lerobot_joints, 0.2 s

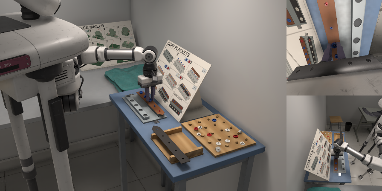R joints -57 94 86 111 85 92 54, 704 6 47, 0 -1 -100, -95 31 0, 17. Torso joints 596. Camera -254 -898 741, 63 63 -46, 70 -71 -1
{"j1.pos": -56.5, "j2.pos": 93.6, "j3.pos": 86.0, "j4.pos": 110.8, "j5.pos": 84.8, "j6.pos": 92.2, "j7.pos": 53.6, "grip.pos": 15, "t1.pos": 596.3}

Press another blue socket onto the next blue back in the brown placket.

{"j1.pos": -56.5, "j2.pos": 93.3, "j3.pos": 86.4, "j4.pos": 110.9, "j5.pos": 85.3, "j6.pos": 91.9, "j7.pos": 53.6, "grip.pos": 0, "t1.pos": 596.4}
